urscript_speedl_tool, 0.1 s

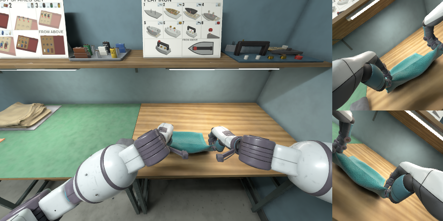R 233 509 386, -2 97 24, -9 -24 97, 0, tips 22 50 151, 29 71 154, 6 70 153. L 4 491 389, 4 97 24, -14 25 -96, 0, tips 22 -47 154, 31 -64 155, 6 -63 155. Base. Head 0 37. Camera 1403, 0 60 80, 100 0 0

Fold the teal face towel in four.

speedl(in_tool([0.015, 0.105, 0.028, 0.00, -0.01, 0.04]), a=5) # right
rq_move(255) # right
set_thumb([0.000, 0.000, 0.000]) # right
set_index([0.000, 0.000, 0.000]) # right
set_middle([0.000, 0.000, 0.000]) # right
speedl(in_tool([-0.040, -0.107, 0.026, 0.00, -0.01, -0.03]), a=5) # left
rq_move(255) # left
set_thumb([0.000, 0.000, 0.000]) # left
set_index([0.000, 0.000, 0.000]) # left
set_middle([0.000, 0.000, 0.000]) # left
set_base([0.000, 0.000, 0.00])
set_head([0.00, 0.00])
